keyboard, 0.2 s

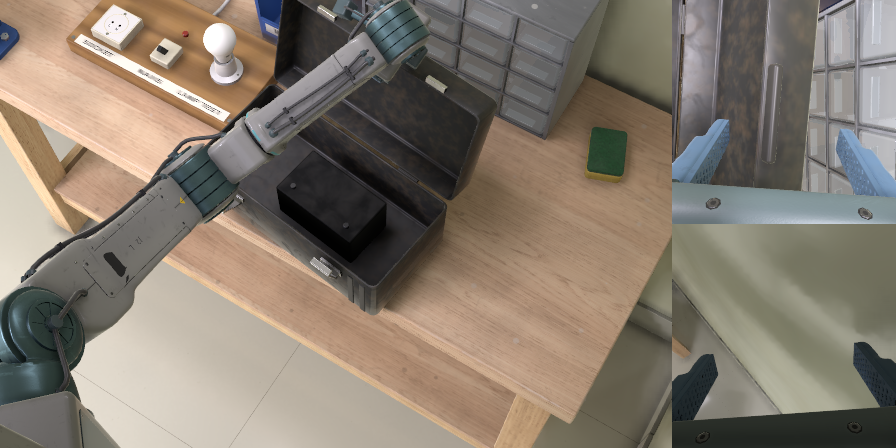R 102 1038 -147, 68 73 11, 34 -17 -93, 110. L 54 1244 944, 3 86 51, 58 -43 69, 86. Camera 1564, -3 89 46, 100 3 0

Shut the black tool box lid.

L> f19 s1 k2 j1
